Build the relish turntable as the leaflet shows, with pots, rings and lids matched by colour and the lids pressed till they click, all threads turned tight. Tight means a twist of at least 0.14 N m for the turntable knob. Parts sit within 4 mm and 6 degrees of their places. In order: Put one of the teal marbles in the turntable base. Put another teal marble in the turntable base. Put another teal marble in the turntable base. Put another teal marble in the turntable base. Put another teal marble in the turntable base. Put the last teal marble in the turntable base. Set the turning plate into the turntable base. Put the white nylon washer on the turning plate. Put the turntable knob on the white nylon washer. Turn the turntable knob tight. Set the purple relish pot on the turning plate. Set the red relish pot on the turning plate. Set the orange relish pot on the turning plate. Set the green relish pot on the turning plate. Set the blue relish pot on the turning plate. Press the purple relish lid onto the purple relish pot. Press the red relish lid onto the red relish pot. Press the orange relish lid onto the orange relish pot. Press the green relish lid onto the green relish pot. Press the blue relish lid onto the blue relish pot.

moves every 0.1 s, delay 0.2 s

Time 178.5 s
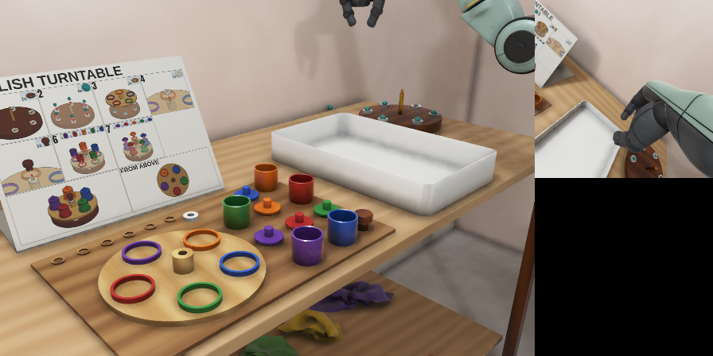C522 R553528557500600500427500569015t519533648i521580650m508553589r487548580e619535501

B530498434
B529498436
B528498438
B527498440
R500500499 B526498444
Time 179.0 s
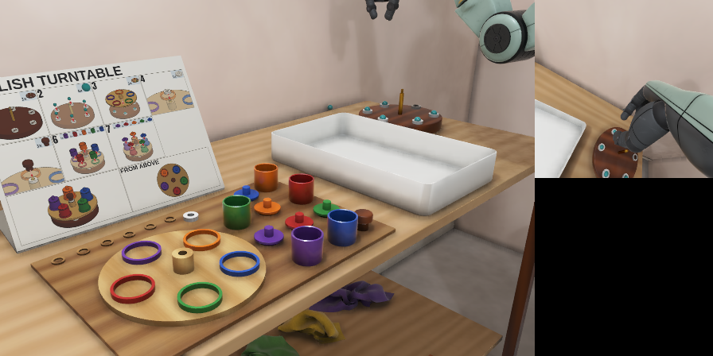C522 R572528592500600499445501583015t519533648i521580650m508553589r487548580e622535521

B524498448
B522499453
B519499458
R500499499 B517499461
B514499466
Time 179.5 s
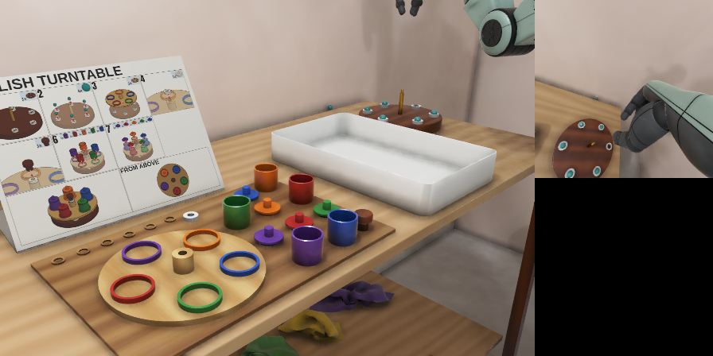C522 R597528622500600499465500594015t519533648i521580650m508553589r487548580e631535542

B512499473
R499500499 B509499480
B506499486
R498499499 B502499493
hold
